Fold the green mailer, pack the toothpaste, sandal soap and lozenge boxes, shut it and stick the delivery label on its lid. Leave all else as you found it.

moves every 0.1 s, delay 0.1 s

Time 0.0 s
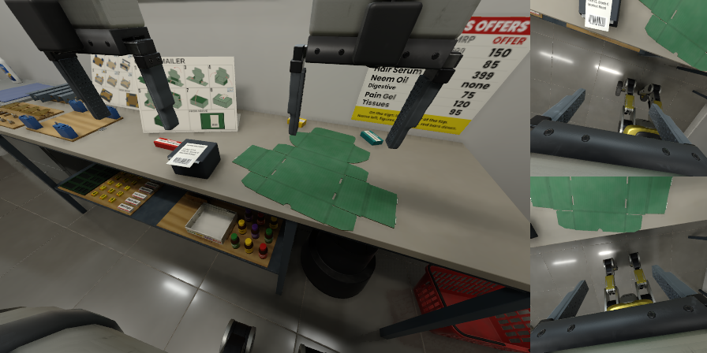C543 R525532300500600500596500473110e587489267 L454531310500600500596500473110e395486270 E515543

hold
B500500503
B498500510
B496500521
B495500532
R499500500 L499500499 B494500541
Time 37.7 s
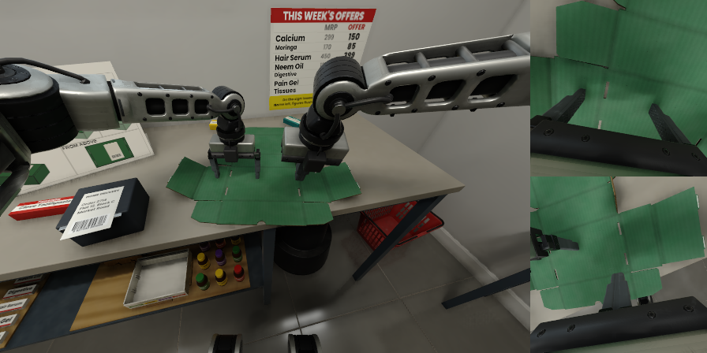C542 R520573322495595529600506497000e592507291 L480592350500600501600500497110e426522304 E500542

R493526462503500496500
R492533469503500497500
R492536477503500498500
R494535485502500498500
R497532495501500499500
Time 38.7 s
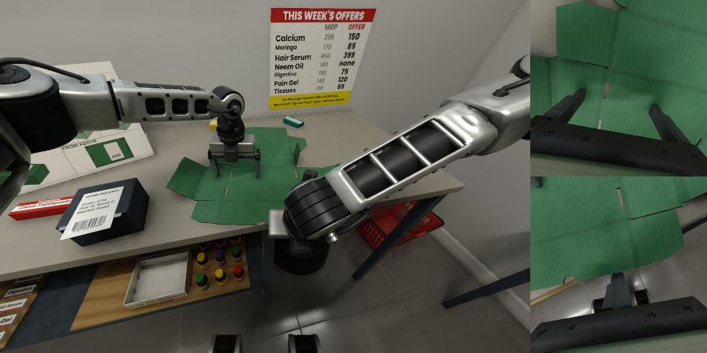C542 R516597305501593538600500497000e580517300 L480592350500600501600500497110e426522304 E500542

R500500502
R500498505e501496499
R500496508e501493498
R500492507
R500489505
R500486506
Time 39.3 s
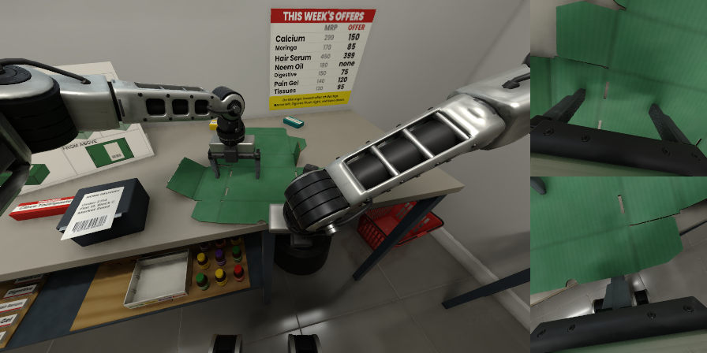C542 R516594307501593537600500498000e581514299 L480592350500600501600500497110e426523304 E500542

R499484508
R499481511
R499478515
R499478520
R500479525
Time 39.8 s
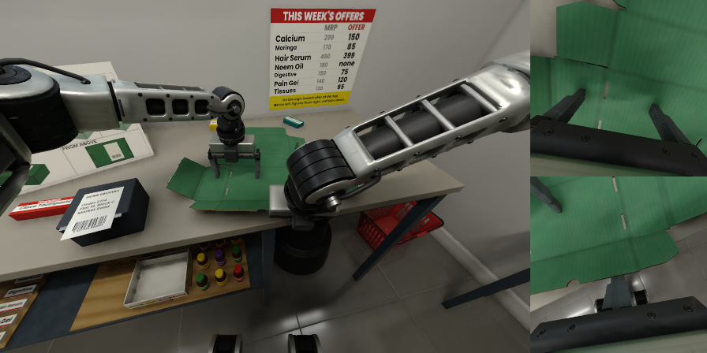C542 R516584312501593537600500498000e584509296 L480592350500600501600500498110e426523304 E500542

R500484530
R500490534
R501497535
R502503535
R501508531
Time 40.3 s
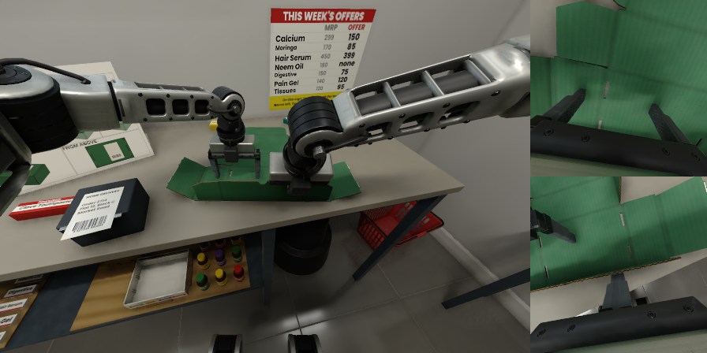C542 R517580327501593537600500498000e585509296 L480592350500600501600500498110e426523304 E500542

R500510522
R500502497
R500493474e503489494
R501497461e503488494
R504507462
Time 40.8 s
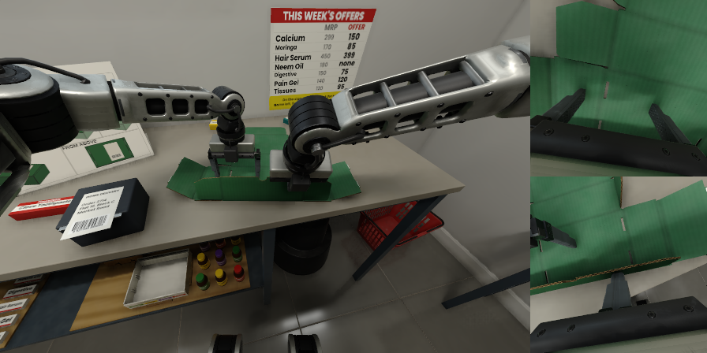C542 R517580322501593538600500498000e585508295 L480592350500600501600500498110e426522304 E500542

R518514477500500500500
R533518493501500500500
R541519502
R538517504
R524510503
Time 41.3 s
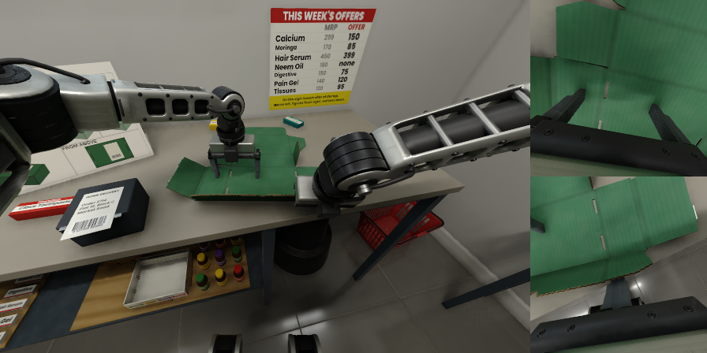C542 R533588317500592539600501498000e600513288 L480592350500600501600500498110e426522304 E500542

R509504501
R501501501
hold
R500500503501500500500
R504499514507500502500
R506497525511499504500
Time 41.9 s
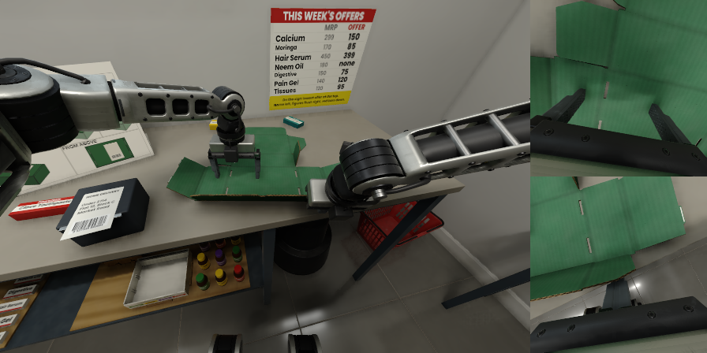C542 R535589318500591541600501498000e603514286 L480592350500600501600500498110e426522304 E500542

R501491531508499509500e515503488
R492486531503500513500e511501490
R482486527501500514500e502501498
R473489521501500512500
R467494513500500508500
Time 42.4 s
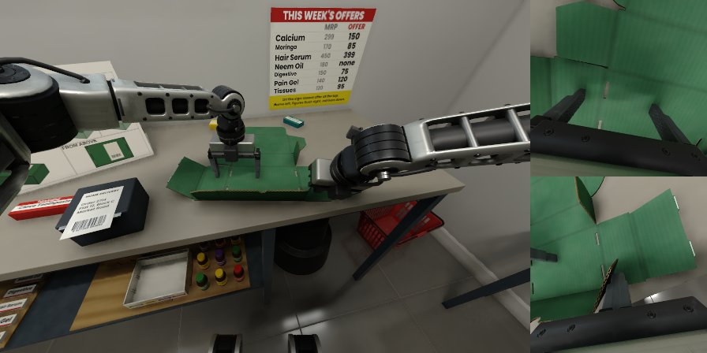C542 R531584332483585549598520499000e605516284 L480592350500600501600500498110e426522304 E500542

R466499504500500505500
R469504495
R475508487
R482510484
R489508488
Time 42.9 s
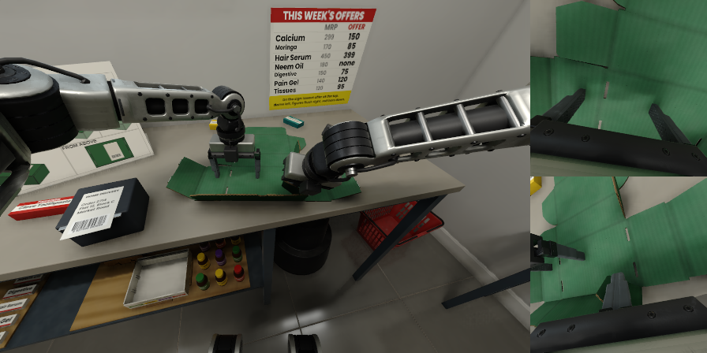C542 R516585330478584549597526499000e595517292 L480592350500600501600500498110e426522304 E500542

R499499505
R508490524
R513489534498500498500e504490495
R513494534495499495510
R511501531492498491507
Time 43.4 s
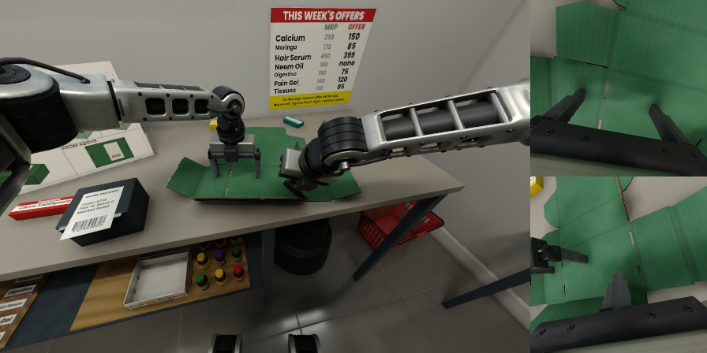C542 R518582338480585548597524499000e595514292 L480592350500600501600500498110e426522304 E500542

R510505526492498489533
R509504516498499489500
R509501507505501490540
R509500502509501491536
R509502497511501492540
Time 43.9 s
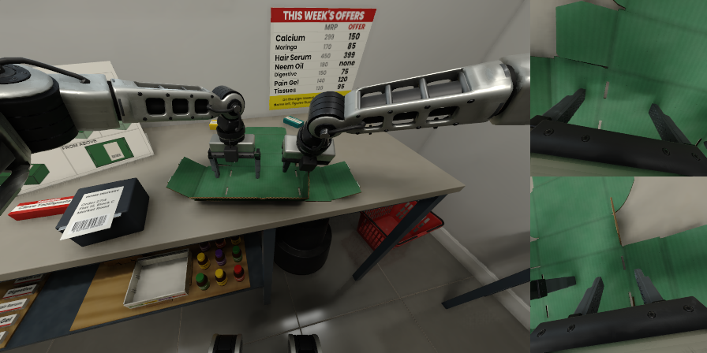C542 R523583347495589545600506499075e589512295 L480592350500600501600500498110e426522304 E500542

R506507488513501495535
R502510481514500498500
R500513486
R500513497501500500500
R500511506496500500500
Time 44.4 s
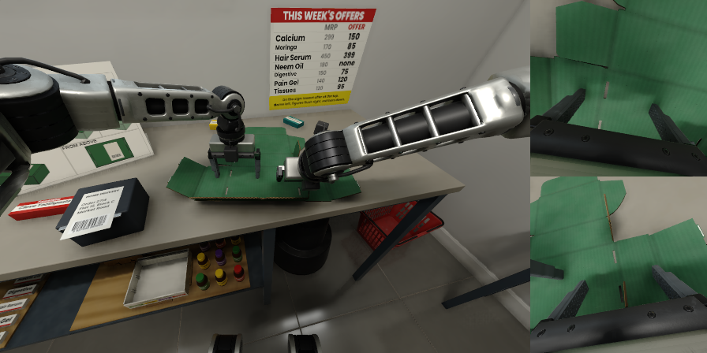C542 R525587341501579561600500499110e589513295 L480592350500600501600500498110e426522304 E500542

R500512511492500500500
R500513514491500500500
R500514513491500500500e493502504
R500515511494500500500
R500515510496500500500 L499508499
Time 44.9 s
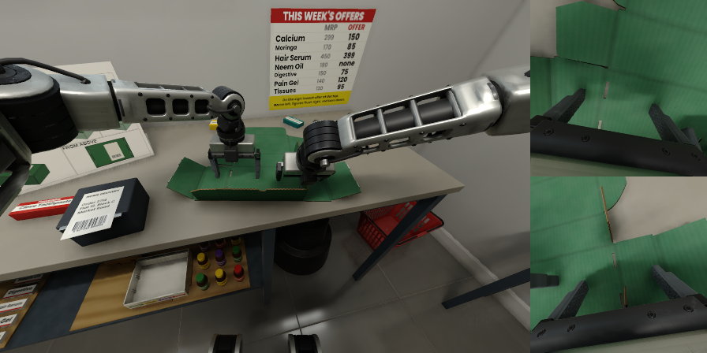C542 R525589346501587550600500499110e587513296 L480592351500600501600500498110e426522304 E500542

R500518507 L498496502499501499500
R500519505 L495482508499500498500
R500519504 L489475519500499496500
L485481529499499495500
L481491535499499495500
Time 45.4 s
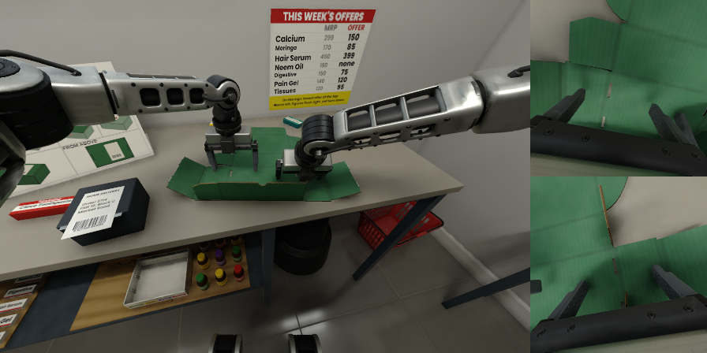C542 R525591349500588547600500499110e586514298 L476585356504600501600496499110e426521304 E500542

L482497536500500494500
L484505531500500495500
L489513523500500496500
L495518513500500497500
L499520506500500498500
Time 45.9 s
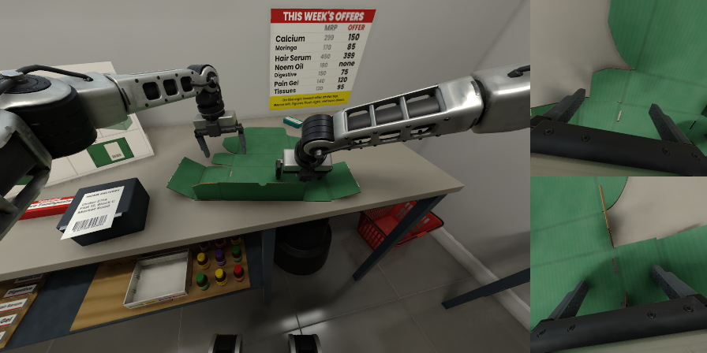C542 R525591349500588547600500499110e586514297 L469586370513599500599487499110e431528306 E500542

L501514503
hold
L500502502
hold
L500502502
hold
L501503503
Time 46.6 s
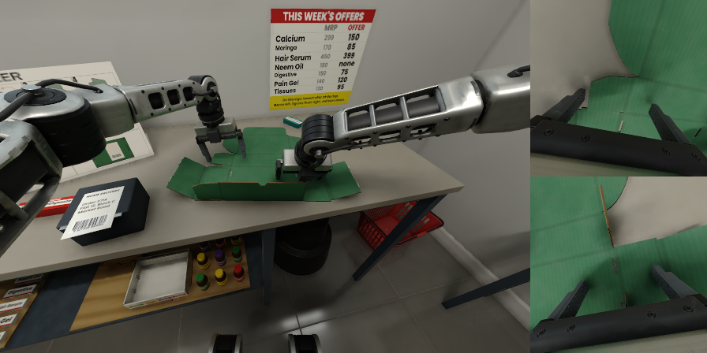C542 R525591349500588547600500499110e586514297 L469590370514599500599486499110e431529306 E500542

L501504504
hold
hold
hold
L504498502500500496500
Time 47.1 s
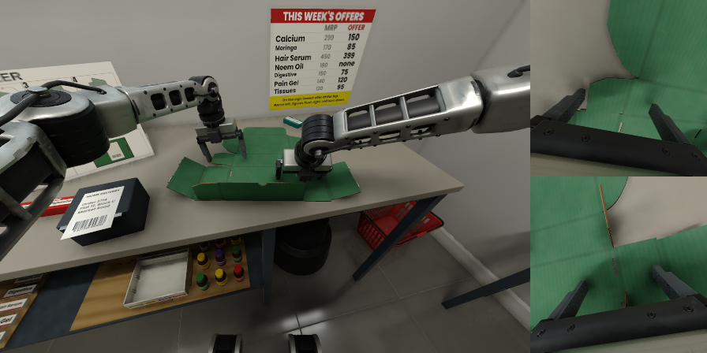C542 R525591349500588547600500499110e586514297 L469590371514599500599486499110e432530306 E500542

L509493502500500492500
L508488502499500490500
L507484502499500490500
L510481502500500490500
L514481501500501491494
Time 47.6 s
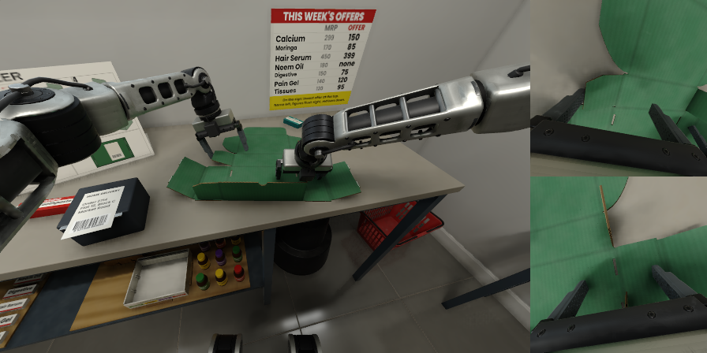C542 R526591349500588547600500499110e586514297 L472584371528596500596472500110e429529305 E500542

R501518503 L518485501499501494500
L521490502499500497464
L518495502
L514501502501500500476
L516508502504498500500
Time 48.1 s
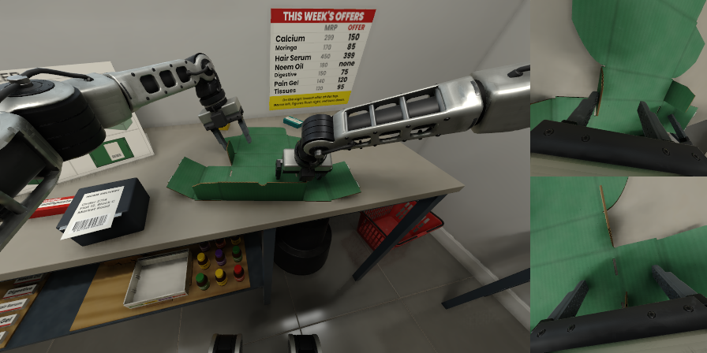C542 R525591349500588547600500499110e586514297 L481577371534594500594466499051e432527306 E500542

R500518503 L520516502507497498490e491499498
R501518502 L518521502506497493500e487506498
R500518503 L513522502504498490500e485514497
L509523501502499492500
L506518501500500497505
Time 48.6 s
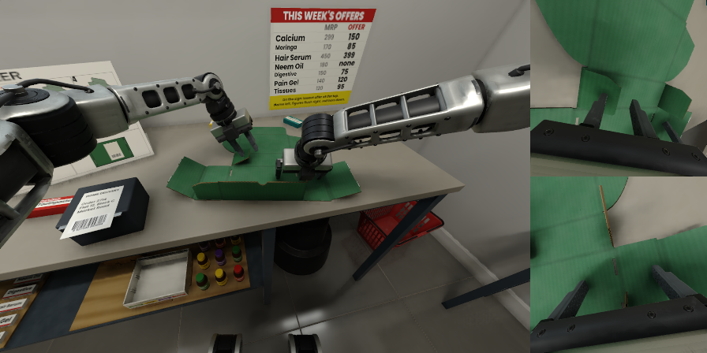C542 R525590349500588547600500499110e586514297 L489585371543589511590456499041e427531305 E500542

L500499502499501502500
L495480502498501506512
L490473502497501512500
L485477500497501516480
L478478493499500515500
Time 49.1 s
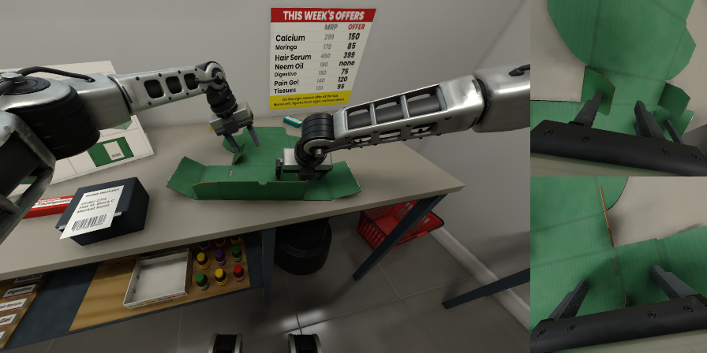C542 R525590349500588547600500499110e586514297 L486577370530595507596470499058e432524305 E500542

L471477484502499511465
L470481470501499509500
L476488459499500508460
R501518502 L483494452497501508460
L486499449496501507461
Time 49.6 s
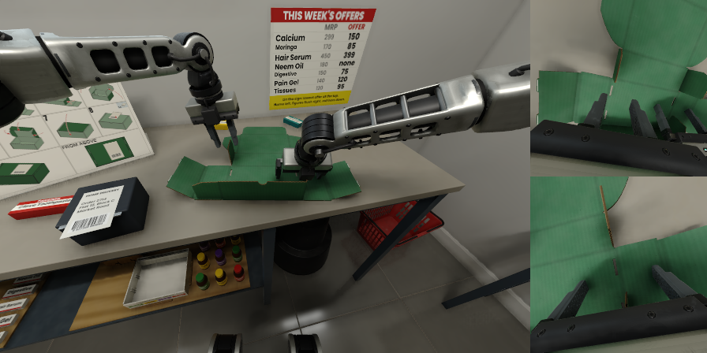C542 R525590349500588547600500499110e586514297 L473568353513599508599487499017e415513298 E500542

L487501447496500507500e474486482
L488502446496500507500e477487482
L489505447498500506500e477491482
L489511450500500504500e477497482
L490520459501500502500e480502485
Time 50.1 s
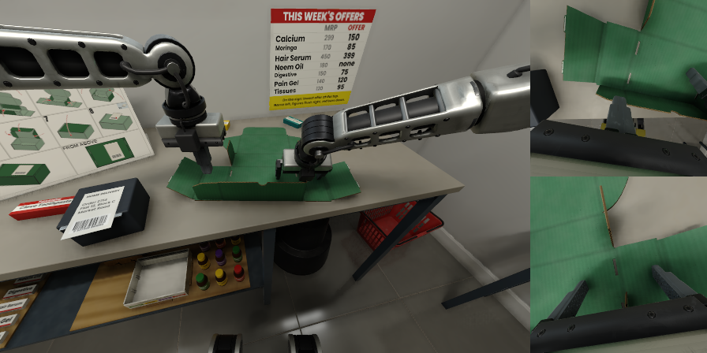C542 R525591349500588547600500499110e586515297 L466570324502600507600498499000e402508288 E500542

L492530470500500502500
L495538487
L497540500
L499527504
hold
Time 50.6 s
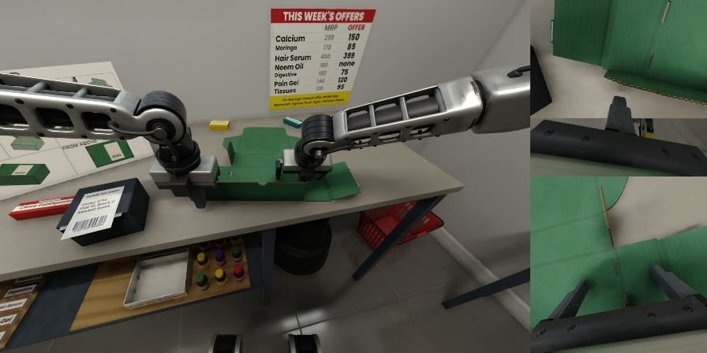C542 R525591349500588547600500499110e586514297 L463586316500600507600500500000e398513287 E500542

L500502502
hold
L500502504
L497504516499500499500
L495505530498501497500
L496504537498501492500
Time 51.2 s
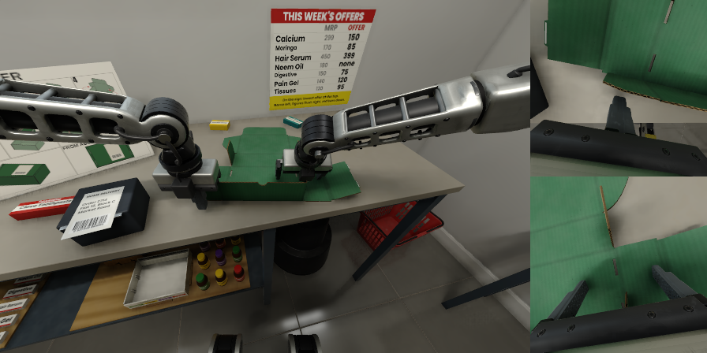C542 R525591349500588547600500499110e586514297 L462587321501600506600499499000e398516288 E500542

L502501538499500488500e498509501
L513500535500499486500e504507505
L525500529500500487500e510509510
L533500519500500490500e516508514
L536501509500500494500e517503513
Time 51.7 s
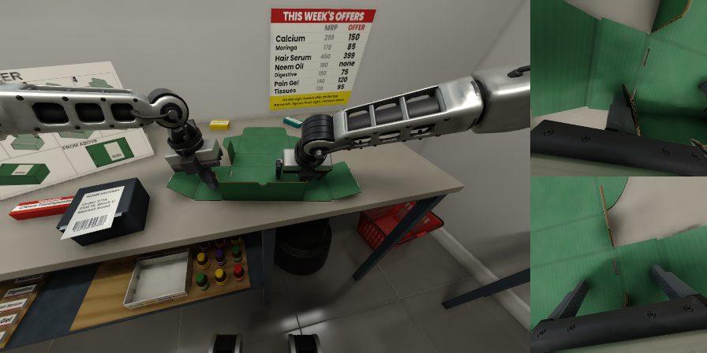C542 R525591349500588547600500499110e586514297 L469587337522597504598478499000e402521292 E500542

L534501497501500497500
L529502487
L521502483
L512502486
L498502503499500500500
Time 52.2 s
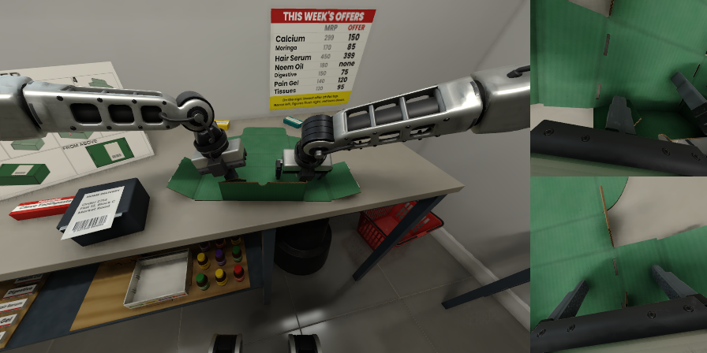C542 R525591349500588547600500499110e586514297 L483587332526596506597474499000e407520296 E500542

L487500522
L487495534497501500500
L493488536496501501500
L496476537500500502500
L495466537505499503500
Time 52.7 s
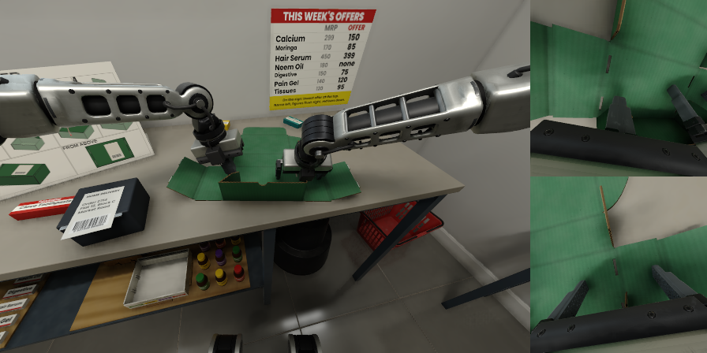C542 R525591349500588547600500499110e586514297 L479583345525597502597475499000e412521298 E500542

L493467541507498505500e520482505
L492476547507498508500
L492488552505499510500
L492497552504500510500
L493504542503500509500
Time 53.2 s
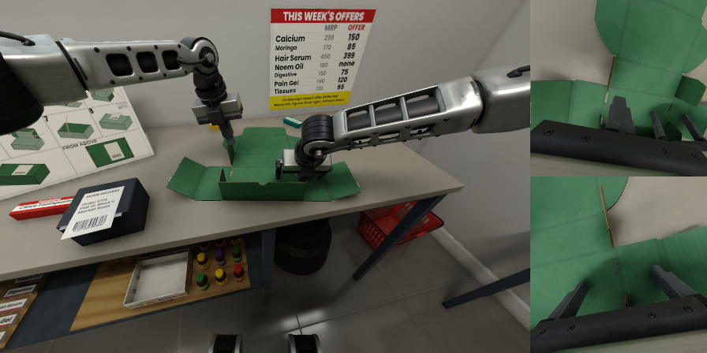C542 R525591349500588547600500499110e586514297 L476569368513598512599487499000e430516304 E500542

L494506531503499507500
L495506525503499506500
L497506525502500506500
L498513521501500504500
L499528513501500502500
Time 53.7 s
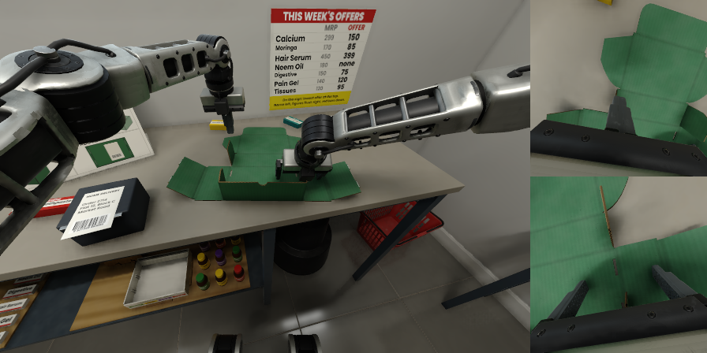C542 R525591349500588547600500499110e586514297 L473571383502599517600499499000e451523306 E500542

L499539507
L500543504
L501534501
L500515497
L499498495501500500500
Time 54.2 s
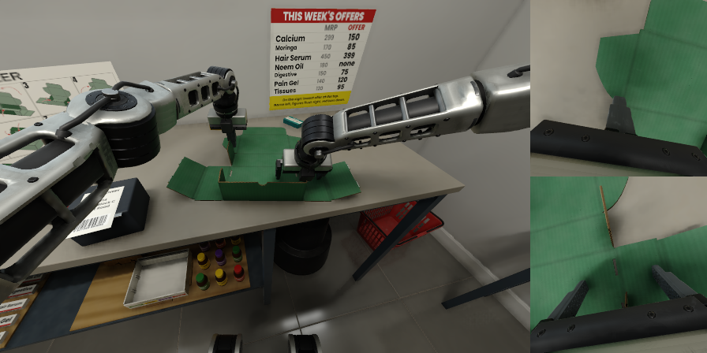C542 R525591349500588547600500499110e586514297 L473588384500598518600500499000e448530307 E500542

L500489495
L501486494500500500500
L500484492500500500500
L499484488501500500500
R501518502 L499486484502500500500
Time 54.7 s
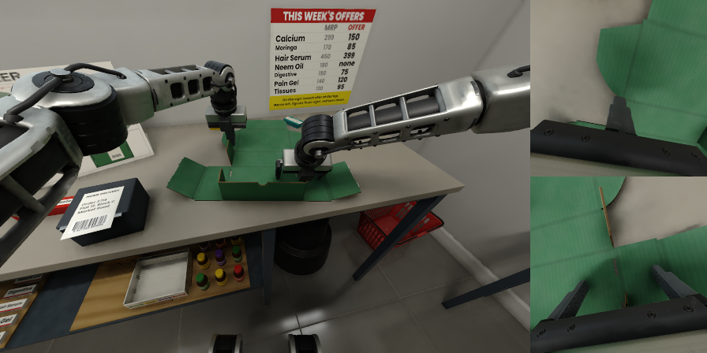C542 R525591349500588547600500500110e586514297 L473580380500598521600500499000e437522306 E500542

L500488481502500500500
L502490478502500500500e476480491
L502496476502500500500
L502500476503500500500
L502504476503500500500
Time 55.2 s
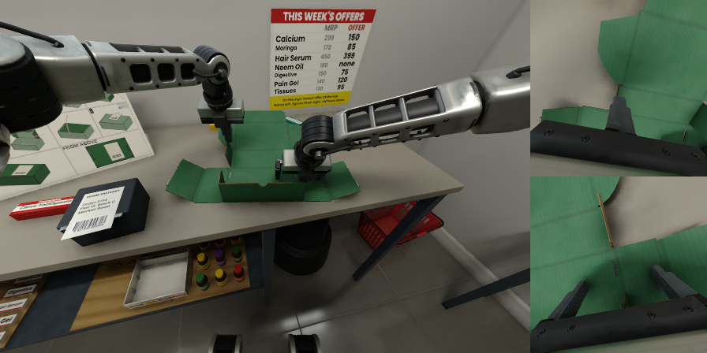C542 R525591349500588547600500500110e586515297 L473572371500596529600500499000e424512301 E500542

L502508476502500500500
L501511478501501500500
L501514480501501500500
L501517482501500500500
L501520484500500500500
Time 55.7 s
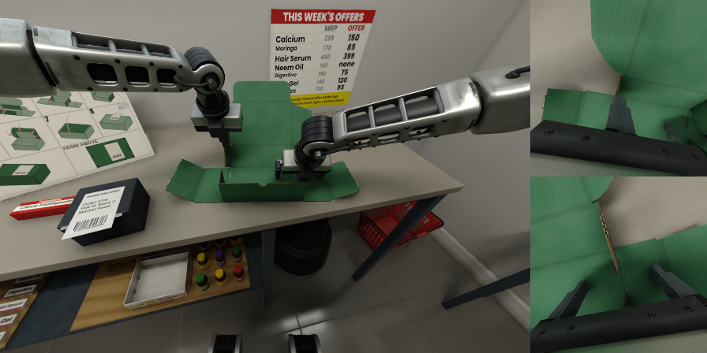C542 R525591349500588548600500500110e586515298 L473572359500593537600500499000e416508297 E500542

L501520489499500500500
hold
hold
hold
R502512501500500500500 L499514504499501500500
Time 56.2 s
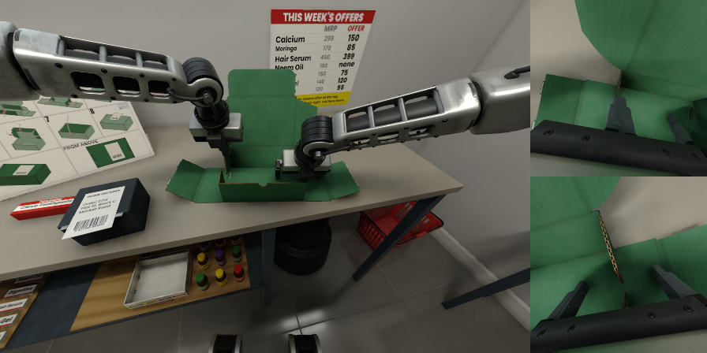C542 R525591350500588548600500500110e586515298 L474574355500592538600500499000e414508296 E500542

R501506500500499500500
R500505500
R500505500500499500460
R500505501500499500460
R500505501501499500460
